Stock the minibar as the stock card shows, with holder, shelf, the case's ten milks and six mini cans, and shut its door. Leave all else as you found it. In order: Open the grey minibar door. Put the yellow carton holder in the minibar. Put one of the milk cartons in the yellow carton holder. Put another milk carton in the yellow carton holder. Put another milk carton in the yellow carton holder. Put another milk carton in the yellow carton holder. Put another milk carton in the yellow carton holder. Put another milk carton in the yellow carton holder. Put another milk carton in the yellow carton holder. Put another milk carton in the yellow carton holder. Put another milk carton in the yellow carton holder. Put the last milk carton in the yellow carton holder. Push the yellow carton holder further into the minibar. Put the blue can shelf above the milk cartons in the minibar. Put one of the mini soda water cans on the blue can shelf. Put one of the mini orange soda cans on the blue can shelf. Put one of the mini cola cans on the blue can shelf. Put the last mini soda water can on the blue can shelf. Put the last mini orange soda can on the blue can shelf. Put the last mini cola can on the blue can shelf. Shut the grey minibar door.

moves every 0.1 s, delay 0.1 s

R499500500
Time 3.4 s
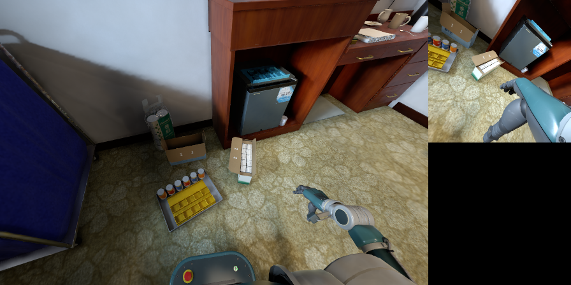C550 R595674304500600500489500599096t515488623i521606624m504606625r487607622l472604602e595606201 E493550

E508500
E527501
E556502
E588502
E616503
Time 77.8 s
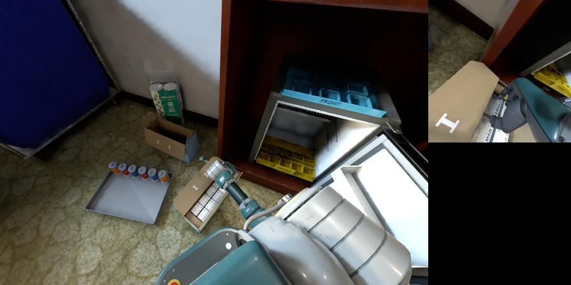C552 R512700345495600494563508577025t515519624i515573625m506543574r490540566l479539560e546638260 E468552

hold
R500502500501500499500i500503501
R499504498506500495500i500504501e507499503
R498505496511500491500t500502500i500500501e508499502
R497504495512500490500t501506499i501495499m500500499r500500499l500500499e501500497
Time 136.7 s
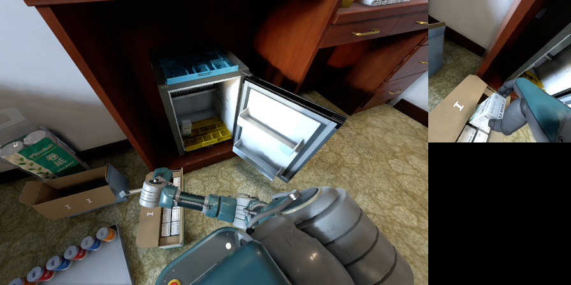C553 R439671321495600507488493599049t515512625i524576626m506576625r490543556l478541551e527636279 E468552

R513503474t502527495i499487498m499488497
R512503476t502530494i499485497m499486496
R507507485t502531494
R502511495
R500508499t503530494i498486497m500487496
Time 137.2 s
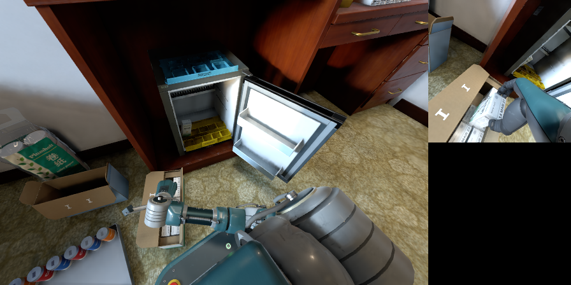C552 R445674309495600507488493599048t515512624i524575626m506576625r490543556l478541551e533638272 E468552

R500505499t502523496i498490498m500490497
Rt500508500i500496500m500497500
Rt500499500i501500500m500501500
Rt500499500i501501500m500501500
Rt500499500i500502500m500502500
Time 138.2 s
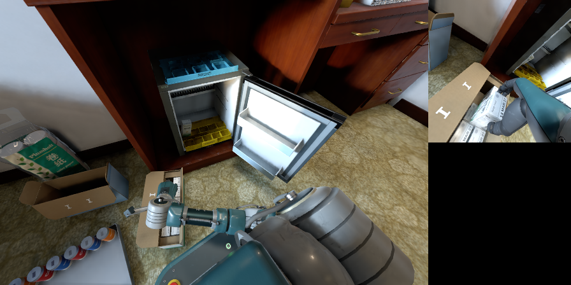C552 R445676308495600507488493599065t514505625i524585626m506585625r490540558l478541552e533638271 E468552

Ri500501500r500500503
Rr500500502l500501503
Rr500500502l500500503
Rr500500502
R500496500r500500502
R500479500r500500502l500500501e499498506
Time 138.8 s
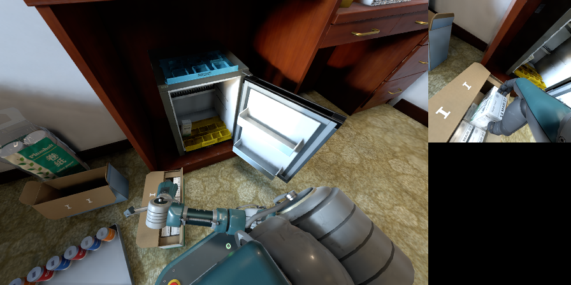C552 R445676308495600507488493599065t515507625i524587626m506586625r490540563l478540558e533638271 E468552

R500464500501497500500t500501500i500499500m500499500r500500502l501499502
R500471499503483502500t501505500m500497500l501499501
R501488498504467503500t500502500m500498500r500500501
R501497498505460504500t501505500i500498500m500497500e547482536
R501499498505459505500t501511499i499494499m500494499r500500497l500500498
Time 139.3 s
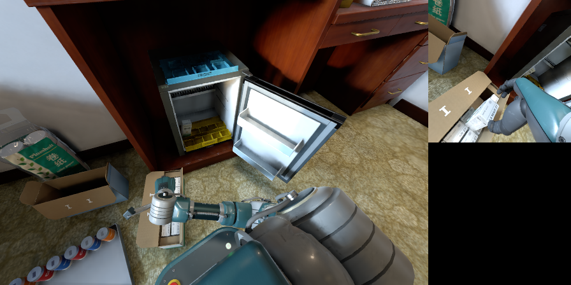C552 R444665308491599508464489593060t515510625i524586626m506584625r490540566l479539560e540636279 E468552

R501499498504459505500t500501500i500501500m500499500r500500501l500501500
R501498499504459505500i500499500r500500501l500500501
R501498499504458505500l500500501e526458549
R501498499504459505500t500498500i500498500
R501498500504464505500
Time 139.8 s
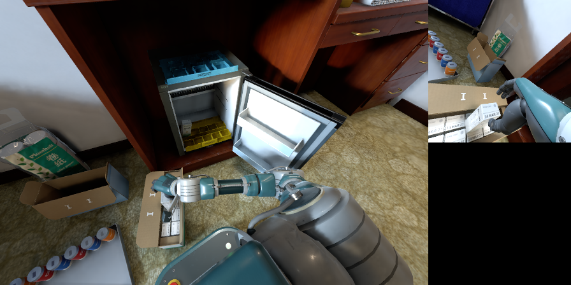C553 R444664307478597505411478540056t515512625i524584626m506583625r490540566l479539560e559619301 E468552

R501498500503469504500m500499500
R502499502502475503500
R501499503501486502500
R501499502500495501500
R500500500
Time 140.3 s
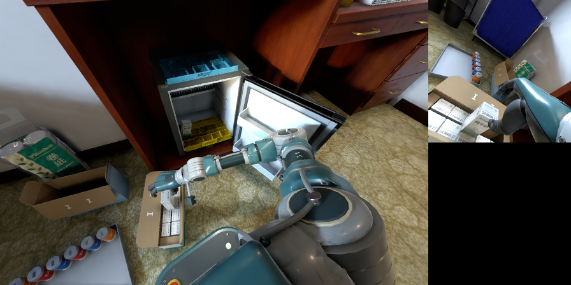C553 R444663307471596498405471491056t515511624i524583626m506582625r490540566l479539560e558598321 E468552

hold
R499502500
R498509502500499500500
R496516504500498500500
R497519503500498500500
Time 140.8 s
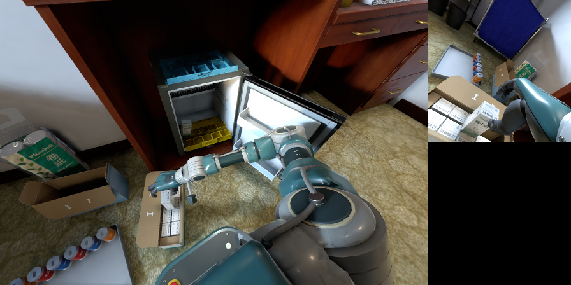C553 R443665308471596497405471489056t515511624i524583626m506582625r490540566l479539560e556597322 E468552

R499519501
R500520500
R500519499
R500511499
hold
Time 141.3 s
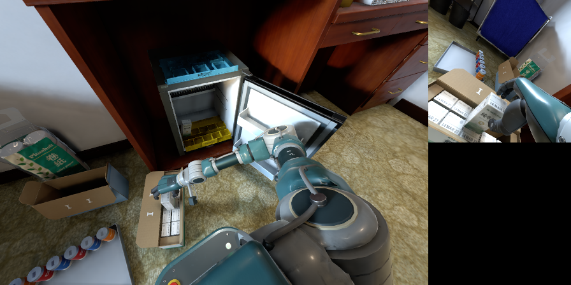C553 R443675309471596496405470488056t515511624i524583626m506582625r490540566l479539560e552598323 E468552

hold
Rt500503500i500497500m500497500
Rt500509500i500491500m500491500
Rt500512500i500488500m500488500
Rt500511500i500488500m500488500
Rt500509500i500494500m500495500
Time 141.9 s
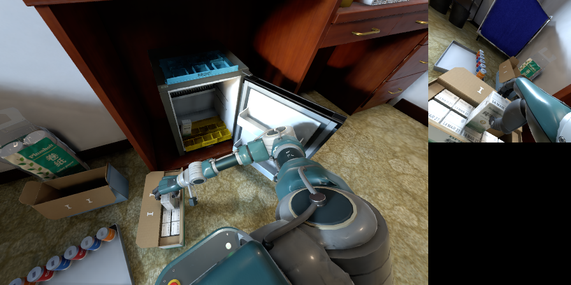C553 R443676309471596496405470488041t515518625i524575626m506574625r490540566l479539560e551599323 E468552

Rt500507499i500496499m500496499r500500499
Rt502523494i499490497m499490496r500500497l500501498
Rt503536487i498482495m499483493l501500497
Rt504538485i498481494m499481492r500500497l501501497
Rt504539485i498478494m499479492r500500497l501501498
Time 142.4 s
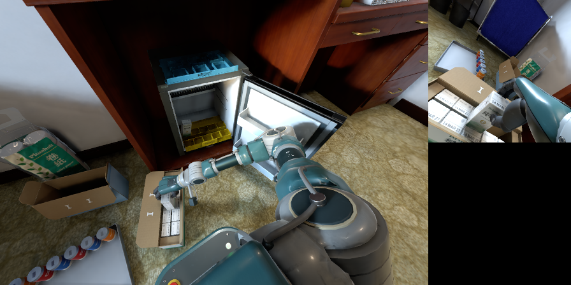C553 R443676309471596496405471488035t515522624i524571625m506572625r490540564l479539557e551599323 E468552

Rr500500497l501500498
Rr500500497l500500498
Rr500500497l500500498
hold
Rt504537486i497481494m500481493r500501497l500501498
Rt504536487m500482493l500501498
R500497500t504535488i497482495
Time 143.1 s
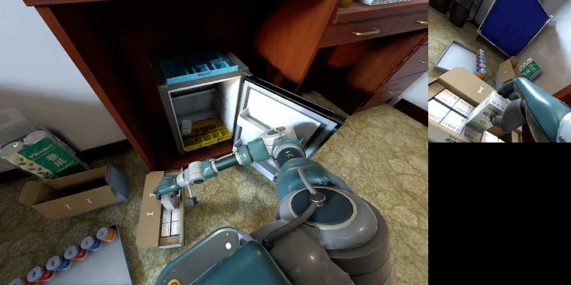C553 R443676309471596496405471488034t515521624i524571626m506571625r490540558l479541553e551599323 E468552

R500484500t503534488m499483494r499501499l500501498
R500474499
R500480499
R500492499t503533489i498483495m499484494r500502499
hold
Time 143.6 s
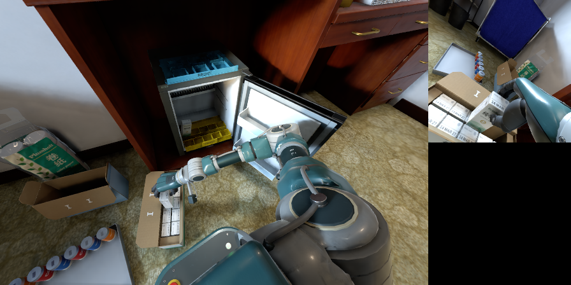C553 R443669309471596496405471488034t515521625i523570626m506571625r490541557l478542551e554597323 E468552

hold
R501474502499501499500i499483495
R505453506498504498500
R516460518499514498500
R529482531500526499500
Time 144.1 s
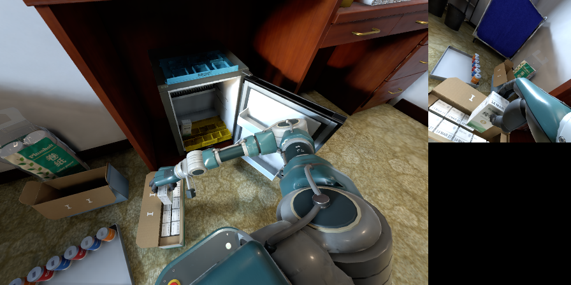C553 R445656311472596496404472493034t515521625i524570625m506571625r490543556l478542551e557592324 E468552

R535493540500532500500
R536495543500533500500
R536495543500533500500
R536495543501533500500
R538495547501534499500e516501485
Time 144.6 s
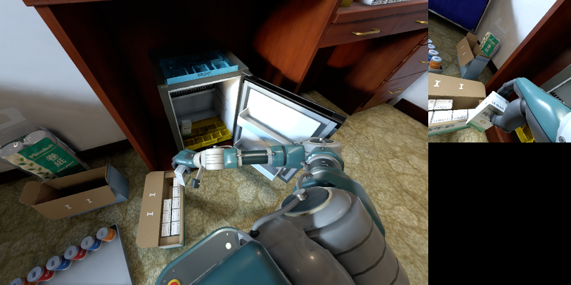C553 R464653333475596511417473548034t515521625i524570625m506571625r490543556l478542551e577598310 E468552

R539495551501534499500
R536496552501533499500
R531498550500531500500
R524499548499524503500
R517501547497516506500
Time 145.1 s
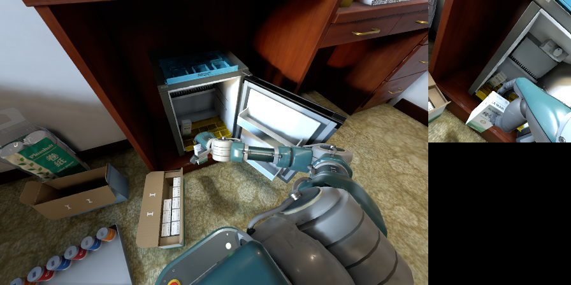C553 R484651360485596523458473587034t515521625i524570625m506570625r490543556l478542551e581600304 E468552

R510503549496508510500e495496508
R504503553496502511500
R497502553498500507500
R489501550500500503500
R485501545
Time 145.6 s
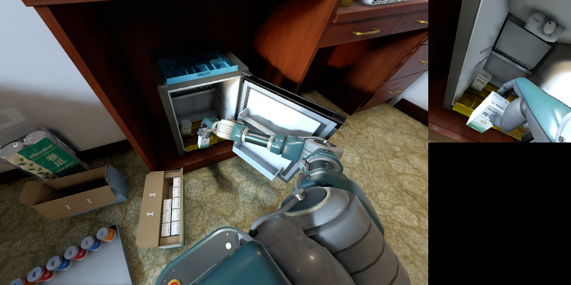C553 R486653388473595519471474592034t515521625i524570625m506570625r490543556l478542551e576599309 E468552

R485501539
R486502534
R487503531
R488504530
R488504530e468495515
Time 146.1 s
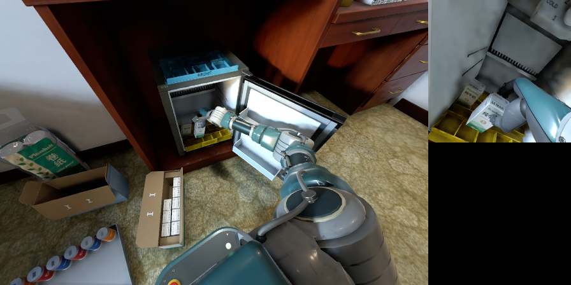C553 R479656408473594518471474592034t515521625i524570625m506570625r490543556l478542551e559601318 E468552

R488505530e465493515
R489503528e464493513
R493501516e476495508
R497498505
hold
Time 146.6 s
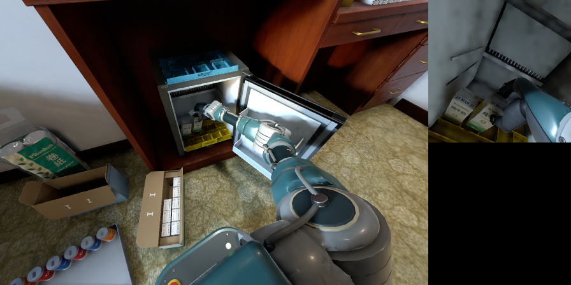C553 R475659420473595518471474592034t515521625i524570625m506570625r490543556l478542551e543598325 E468552

R499498499501500500500
hold
hold
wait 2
R500497498
R500497497
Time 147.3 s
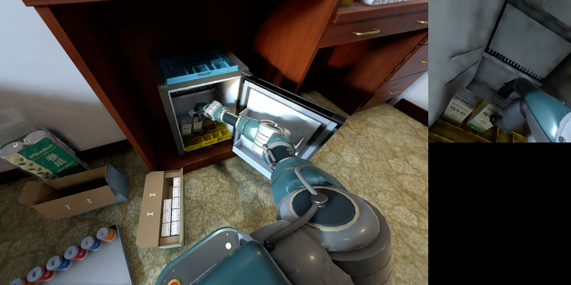C553 R475659421473594519471473592034t515521625i524570625m506570625r490543556l478542551e543598325 E468552

hold
hold
hold
R494501499
R489504499499501500500
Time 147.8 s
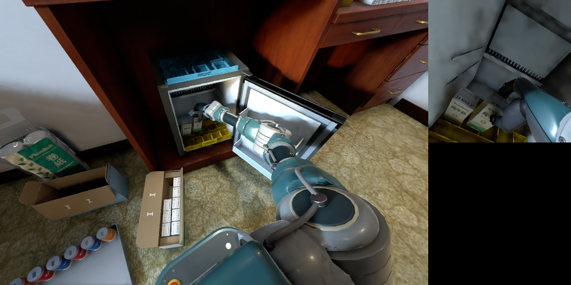C553 R475659420473594519471473592034t515521625i524570625m506570625r490543556l478542551e543598325 E468552

R491505498
R498503499
R500503499
R500503499
hold
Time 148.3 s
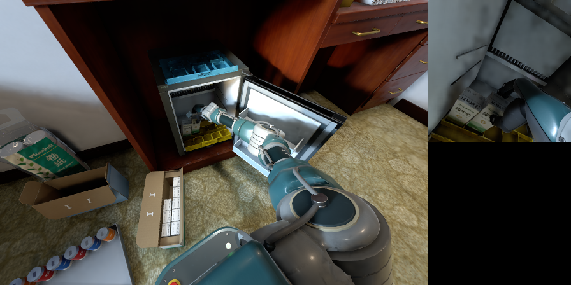C553 R472662420473595518472474592034t515521625i524570625m506570625r490543556l478542551e539599325 E468552

R501499499
R504498500
R507498501
R505498501
hold
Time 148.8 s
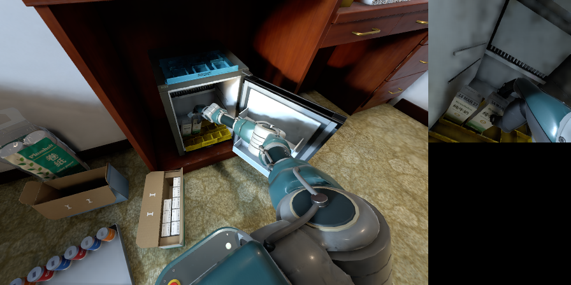C553 R474662421473595518472474592034t515521625i524570625m506570625r490543556l478542551e540599325 E468552

R498501498501500499500
R496504497501500498500t503534488m500485495
R494504497501500496500
R493501497502500495500
R492500496503500494500
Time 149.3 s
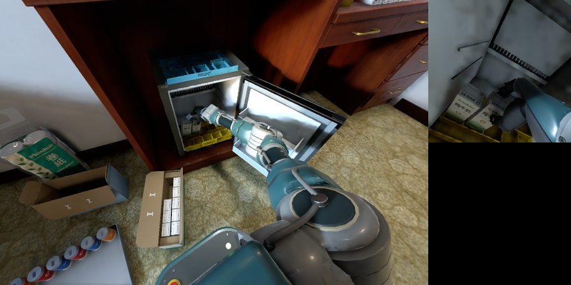C553 R472664420477595520471474592034t515521625i524570625m507571625r490543556l478542551e538600324 E468552

R493501496502500495500
R495499497501500497500
hold
hold
Rt504533489
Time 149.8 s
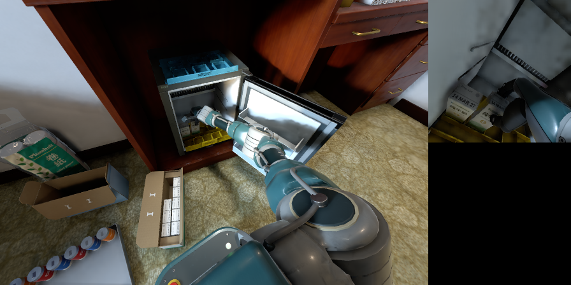C553 R470665419483596522469474591034t515521625i524570625m507571625r490543556l478542551e535601324 E468552

hold
hold
hold
hold
hold
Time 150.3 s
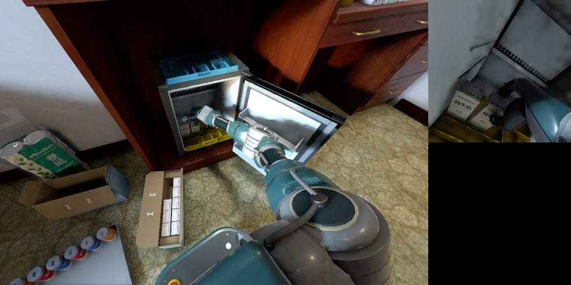C553 R470665419483596522469474591034t516521625i524570625m507570625r490543556l478542551e535601324 E468552

hold
hold
hold
R496503498502500497500
R494507497503500494500t503526493i498488497m499489497
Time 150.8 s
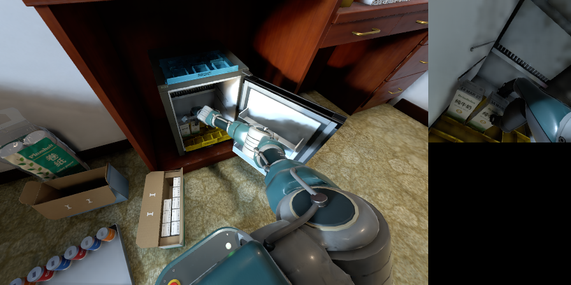C553 R470665419484596522469474591034t516521625i524570625m507570625r490543556l478542551e535601324 E468552

R495505496t501509498i499496499m500496499
Rt500499500i500501500m500501500
R500499499500500499500t500499500i500501500m500501500
Rt500499500i500502500m500502500
R500499499t500499500i500502500m500502500
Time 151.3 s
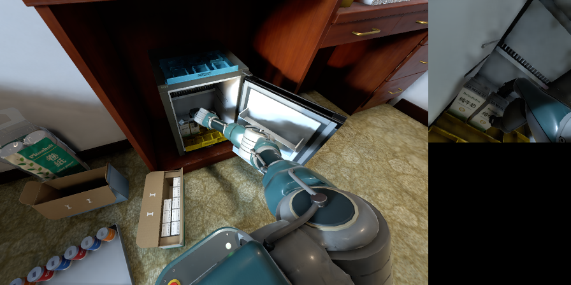C553 R468667419489596524468474591039t516518625i524572626m507572626r490543556l478542551e532602323 E468552

Rt500495500i500505500m500506500r500499501l500499501
Rt500493500i500509500m500509500r500499502
Rt499495500i500507500m499507500r500498506l500499504
Ri500503500m499503500r500499504l501497505
Rt499500500r500497504l501498506
Rr500498503l501499504
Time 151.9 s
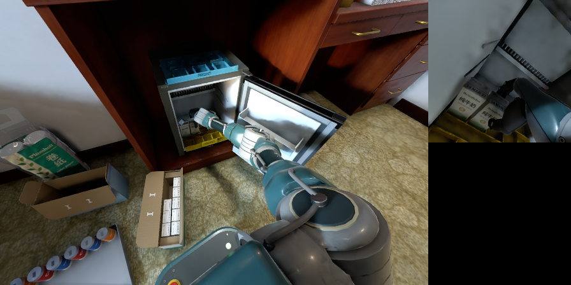C553 R468667419489596524468474591054t515512625i524581626m507581626r490541560l478540554e532602324 E468552

Rt500501500r500499503l500501503
Rr500500502l500500502
Rr500500502
Rr500501502
R500497499
R500488499
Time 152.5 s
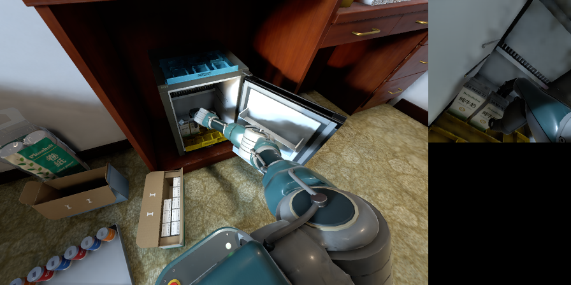C553 R468667419489596524468474591053t515513625i524580626m506581626r490539565l478539559e532602324 E468552

R500479499
R500474499
R501475496
R508479478e533497498
R516484458
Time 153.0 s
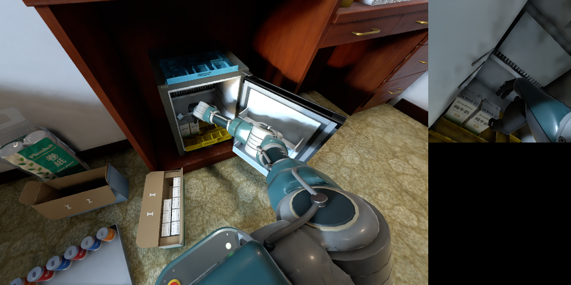C553 R469656417489596524468473591052t515513625i524580626m506581626r490540566l478539559e537600325 E468552

R521489446
R522493440
R523496437
R522497437e545493480
R517499442499499500500
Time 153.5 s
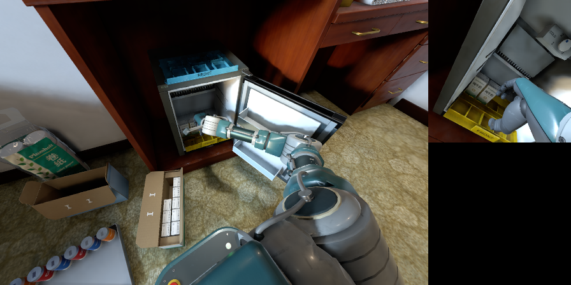C553 R480651387489596525468473591052t515513625i524580626m506581626r490540566l478539559e565601316 E468552

R510503449i500499500m500499500
R500507455497491496500
R490510459495478492500t501511498i499494499m500494498r500500499l501501499
R479514464493471489500t500502500i500497500m500497500r500500501l501500500
R470517469493469488500t500505500i500495500m500494500
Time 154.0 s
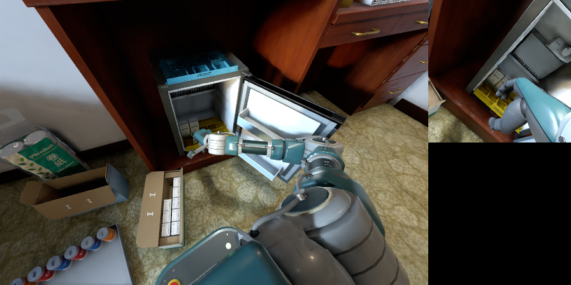C553 R480654362492598518447480583044t515518624i524577625m506577625r490540565l479539559e577598310 E468552

R464519472493468489500t500503500i500496500r500500501l500500501
R464519475493468489500i500494500m500495500
R464519476493469489500t500509500i500495500m500495500
R463518476494469489500t500504500i500495500m500494500
R463519476494468489500t500508500i500495500m500490500
